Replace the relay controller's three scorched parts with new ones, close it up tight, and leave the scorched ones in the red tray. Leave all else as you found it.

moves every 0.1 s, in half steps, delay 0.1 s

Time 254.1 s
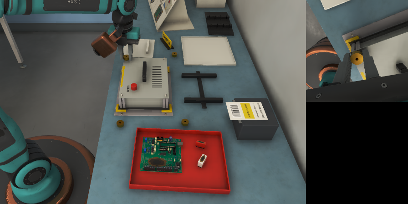C545 R471653465500600499599500484024

hold
R498498499502540501500
R498498499502572501500
R498498499500574500500
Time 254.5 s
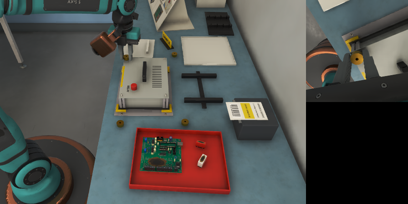C545 R471653465500600500595500468024

R499498497500544500500
hold
hold
hold
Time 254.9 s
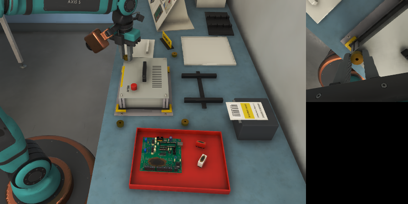C545 R471653465500600500588500452023

R499498497500506500519
hold
R498498499500504500500
hold
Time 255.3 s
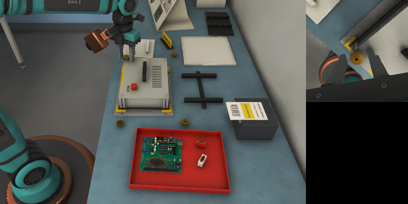C545 R472653465500600500587500450042

hold
hold
R504466501500478500500
R511436504500452500500
R536422517500416500500
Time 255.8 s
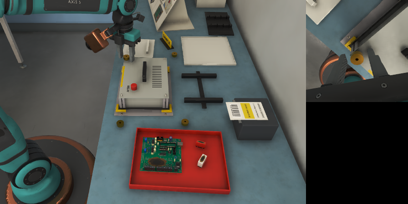C545 R472651465500600500589500455042

R559434532500392500500
R582458545500374500500
R590476550500368500500
R595488554501364498500
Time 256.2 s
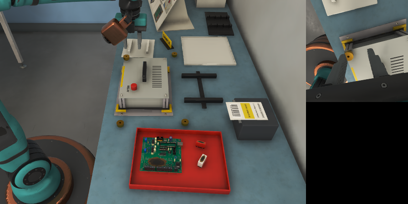C545 R482641471499600499599501514042

R597494554503362499500
R599498555503360499500
R600502553501360498500
R598510553501360498500
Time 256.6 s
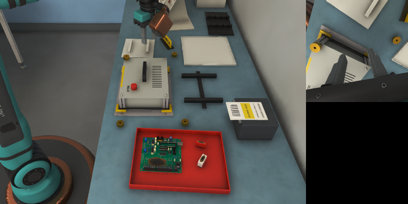C545 R498640480499600500559501581042

R596518552501360498500
R590536550503360499500
R582556545503360499500
R561572533503360499500
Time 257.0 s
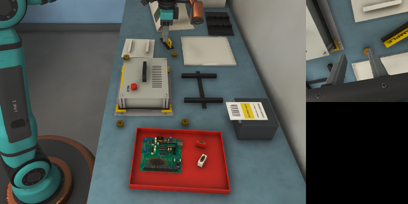C545 R514644489499600500483500599042

R539580521501362498500
R518562509501396498500
R506536502501440498500
hold
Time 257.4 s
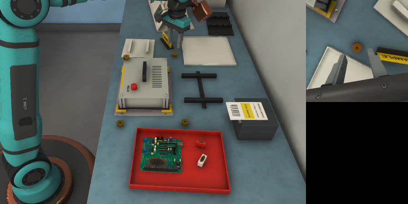C545 R521657492500600499422500563042

hold
hold
R498524499
R498550499
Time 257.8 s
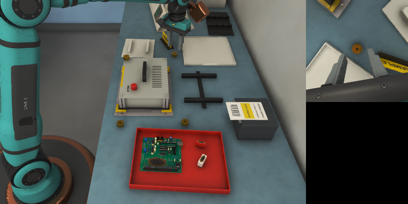C545 R521657492500600500419500559042

R498564499
R498558499
R498534499
hold
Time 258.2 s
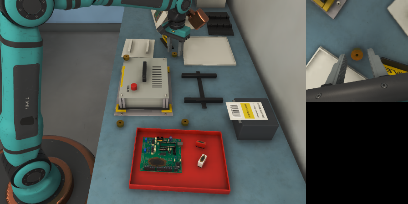C545 R521666492500600500419500559042

hold
hold
R499496497502500501460
R499496497502500501460
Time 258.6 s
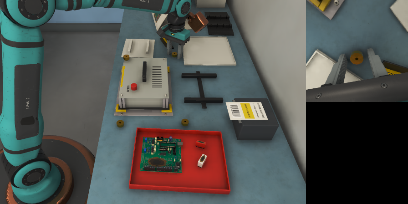C545 R521668492500600500419500559038

R499496497500500500462
hold
R498492499500492500500
R498464499500460500500
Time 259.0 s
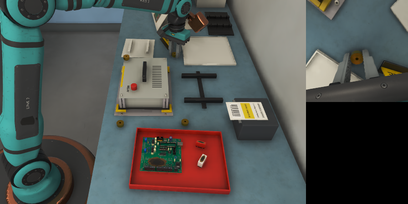C545 R521668492500600500419500559023

R497434497500420500500
R495408492500386500500
R491400484500370500500
R485404471502366501500
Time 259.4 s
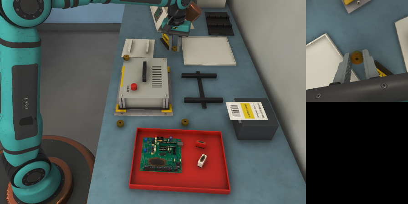C545 R521656492500600500400500509023

R478414456502364501500
R471436439500366500500
R466458424500366500500
R460480415497366501500
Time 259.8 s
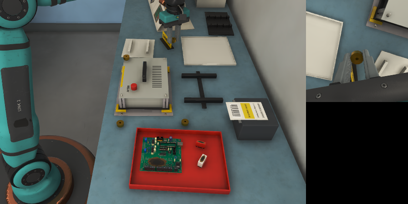C545 R518646485500600501417501444023

R460492411499366502500
R460506415497366501500
R467522426500366500500
R472532443498376499500
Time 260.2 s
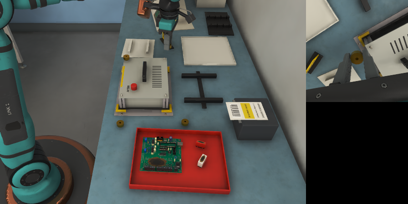C545 R511645471500600500480500402023

R483526464498414499500
R490514481498454499500
hold
hold
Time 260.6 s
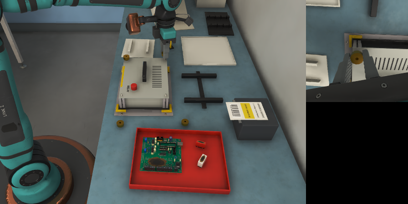C545 R509649465500600500528500404023

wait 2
R498502499
R498510499
R501516498
R499516497500508500500
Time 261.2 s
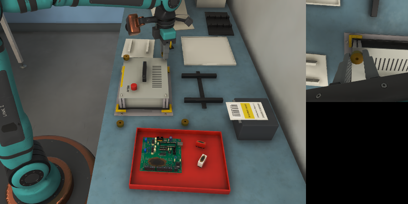C545 R509650465500600500528500404023

R499510497500546500500
R498504499500592500500
R498500499500626500500
R498500499500640500500
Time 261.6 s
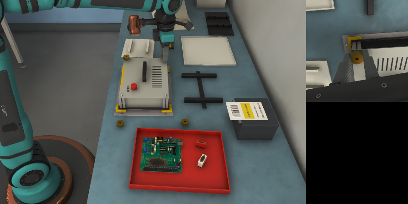C545 R509652465500600500498500400023

R498500499500644500500
R498500499500646500500
R498500499500646500500
R498500499500644500500
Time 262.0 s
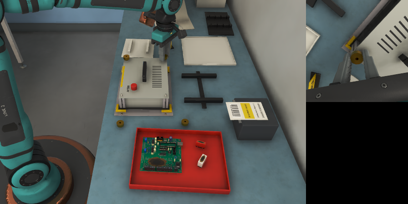C545 R509652465500600500432500426023

R498500499500644500500
R498500499500644500500
R498500499500646500500
R498500499500646500500
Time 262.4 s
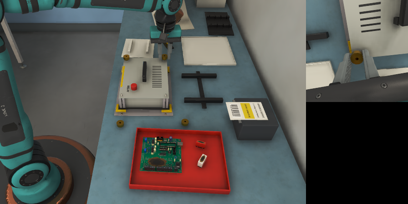C545 R509652465500600500401500510023

R498500499500646500500
R498500499500644500500
R498500499500644500500
R498500499500644500500
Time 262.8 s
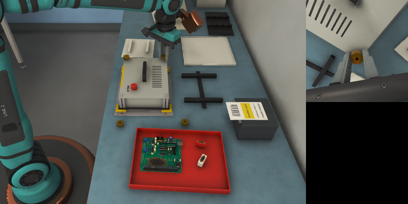C545 R509652465500600500441500581023

R498500499500644500500
R498500499500646500500
R498500499500646500500
R498500499500646500500
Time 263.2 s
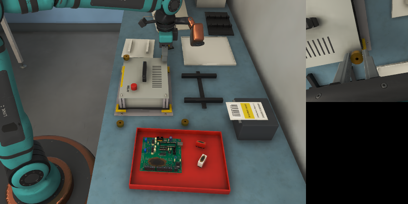C545 R509652465500600500520500598023

R498500499500644500500
R498500499500644500500
R498500499500644500500
R498500499500644500500
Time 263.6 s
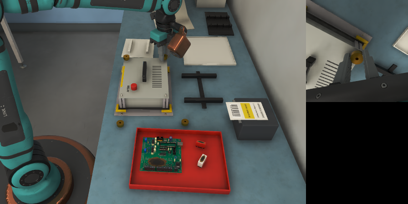C545 R509652465500600500586500551023

R498500499500644500500
R498500499500646500500
R498500499500644500500
R498500499500612500500
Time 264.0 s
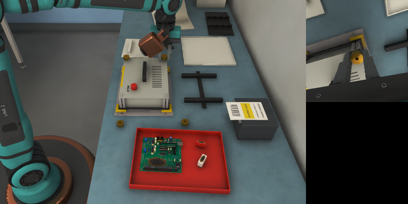C545 R509652465500600500596500471023

R498500499500566500500
hold
hold
hold
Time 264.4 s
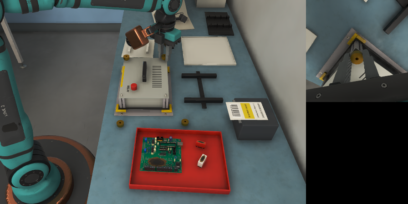C545 R509652465500600500577500437023

R498500499500464500510
R498500499500428500509
R498500499500390500500
R498496499500372500500
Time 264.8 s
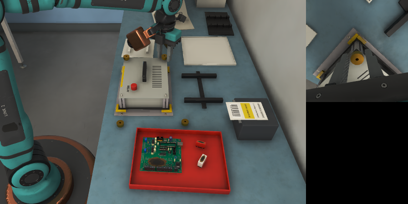C545 R509653465500600500590500456032

R498496499500362500500
R498496499500360500500
R499498497501358498500
R499498497501358498500
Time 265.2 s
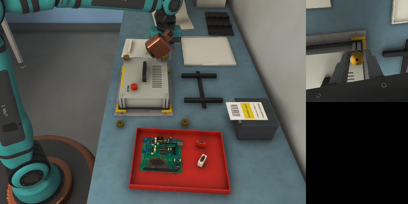C545 R509653465500600500598501522032

R499496497501358498500
R498496499500360500500
R498496499500360500500
R498498499500360500500
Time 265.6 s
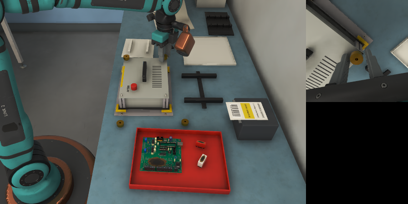C545 R509653465500600500542500591032

R496496499503358499500
R497496497503358499500
R497496497502360501500
R499498497500360500500
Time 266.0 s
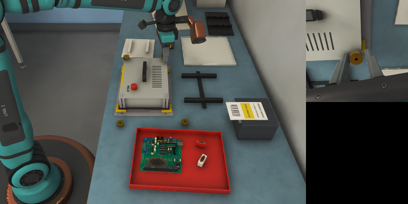C545 R509653465500600500463500593032

R498498499500360500500
R498498499501358498500
R498496499502358501500
R499496497502358501500
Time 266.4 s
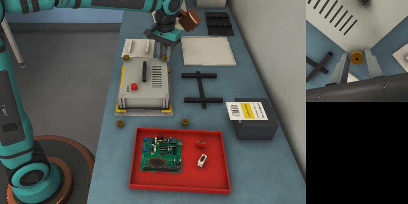C545 R509653465500600500412500547032

R499496497500360500500
R499496497500360500500
R498496499500360500500
R498498499500360500500
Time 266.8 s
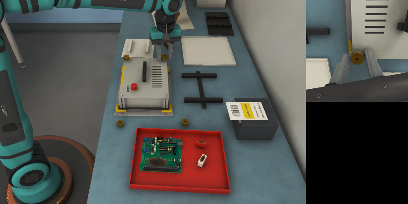C545 R509652465500600500405500468032

R498498499500358500500
R498498499500358500500
R498496499499358502500
R499496497499360502500
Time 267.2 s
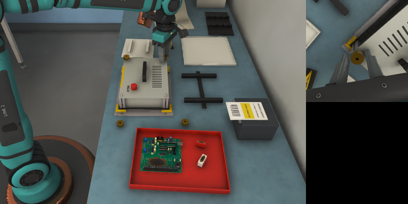C545 R509652465500600500468500405032

R499496497499388502500
R499498497500432500500
R498498499500472500500
hold
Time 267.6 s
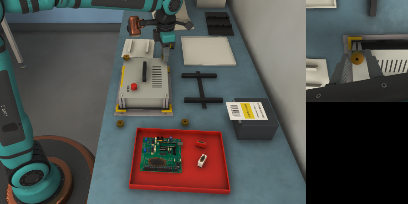C545 R509652465500600500526500403032

hold
hold
R496496499500536500468
R496496499500574500500
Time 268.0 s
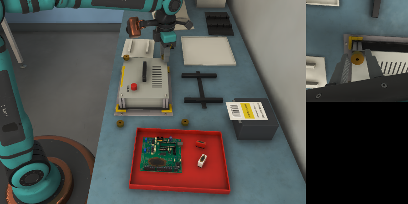C545 R509652465500600500524500403024

R496496499500610500500
R496496499500628500500
R498498499500638500500
R498498499500642500500
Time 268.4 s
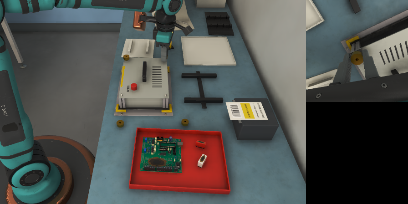C545 R509652465500600500459500409023

R498498499500642500500
R498498499500642500500
R498498499500642500500
R498498499500642500500
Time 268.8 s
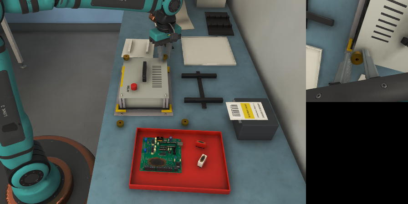C545 R509653465500600500405500467023

R498498499500642500500
R498498499500642500500
R500498500500642500500
R500498500500642500500
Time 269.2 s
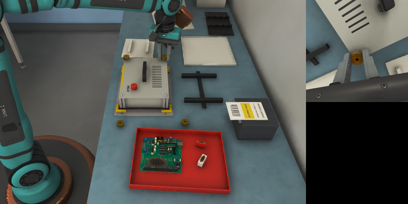C545 R509653465500600500411500546023

R500498500500642500500
R500498500500642500500
R500498500500642500500
R500498500500642500500
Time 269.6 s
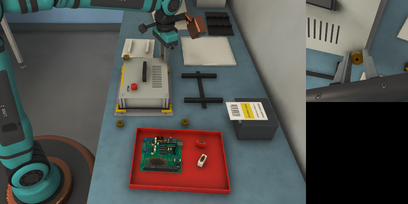C545 R509653465500600500463500593023

R500498500500642500500
R500498500500642500500
R501498498500642500500
R501498498500642500500
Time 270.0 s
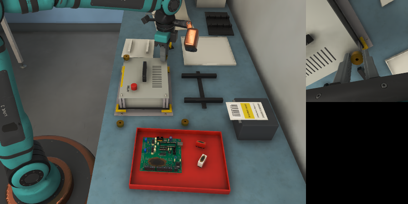C545 R509653465500600500551500586023

R501498498500642500500
R499498497500642500500
R499498497501642498500
R499498497501642498500
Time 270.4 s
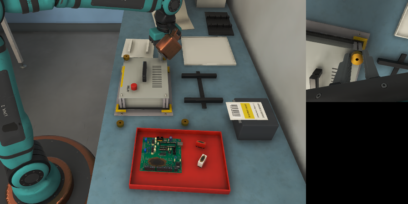C545 R509653465500600500597500522023

R499498497500642500500
R499498497500642500500
R499498497500614500500
R499498497500570500500
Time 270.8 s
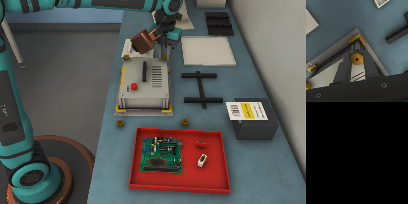C545 R509653465500600500588500453023

hold
hold
hold
R497498497500494500510
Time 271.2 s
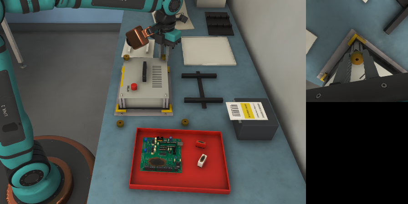C545 R509653465500600500577500436023

R497498497500464500509
R497498497500428500500
R498496499501394498500
R498496499501374498500
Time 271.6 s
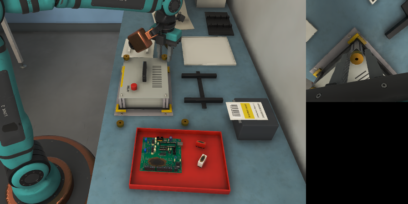C545 R509653465500600500593500464032

R498496499501364498500
R498498499500360500500
R498498499500358500500
R498498499500358500500
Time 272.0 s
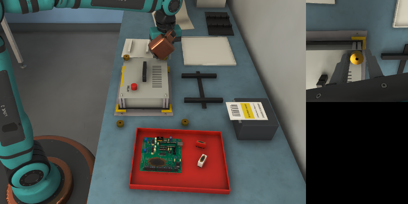C545 R509653465500600500595500531032

R499496497501358498500
R499496497501360498500
R499496497501360498500
R498498499501360498500
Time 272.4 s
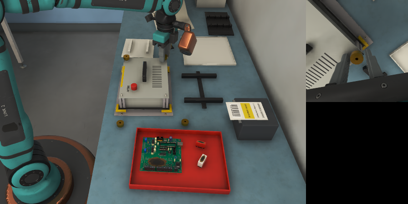C545 R509653465500600500533500594032

R498498499501358498500
R496498499500358500500
R496496499500358500500
R496496499500360500500
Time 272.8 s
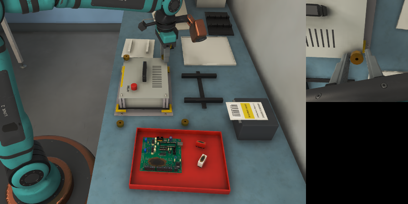C545 R509653465500600500454500589032

R499496497502360501500
R499498497502360501500
R499498497502358501500
R498498499502358501500
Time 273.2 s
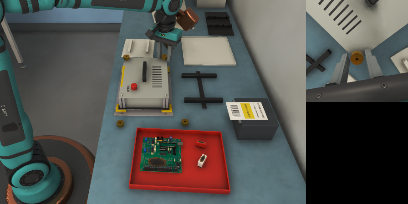C545 R509653465500600500407500538032

R498496499500358500500
R498496499500360500500
R499498497500360500500
R499498497502360501500
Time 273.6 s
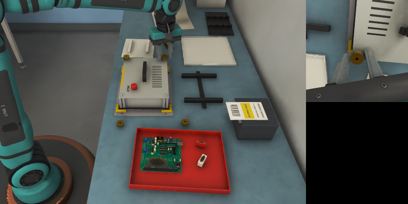C545 R509653465500600500414500450032

R499498497502360501500
R498496499500360500500
R498496499500358500500
R498498499500358500500
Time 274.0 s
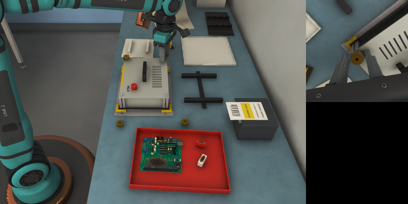C545 R509653465500600500477500403032

R499498497500386500500
R499498497500432500500
R498496499498472499500
hold
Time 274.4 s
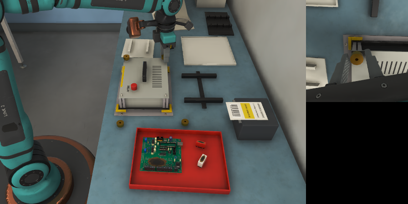C545 R509653465500600500526500403032

hold
hold
R497498497500536500468
R497498497500574500500
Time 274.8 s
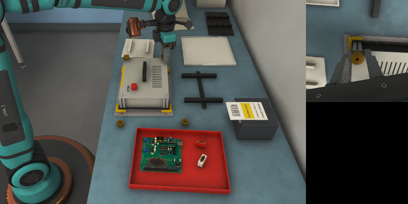C545 R509653465500600500527500404032

R497498497500612500500
R498498499500628500500
R498498499500638500500
R498498499500640500500
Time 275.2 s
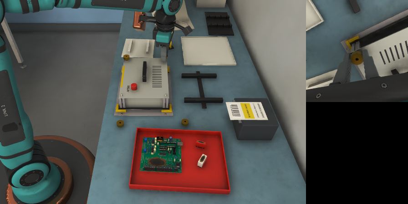C545 R509653465500600500458499409023

R498498499500642500500
R498498499500640500500
R498498499501642498500
R498498499501640498500
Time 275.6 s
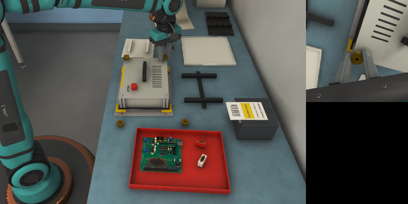C545 R509653465499600500405499468023

R498498499501642498500
R498498499501640498500
R498498499501642498500
R498498499500640500500
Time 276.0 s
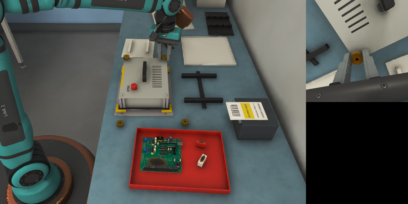C545 R509653465499600500407499537023

R498498499500642500500
R498498499500640500500
R498498499498642499500
R499498497498640499500
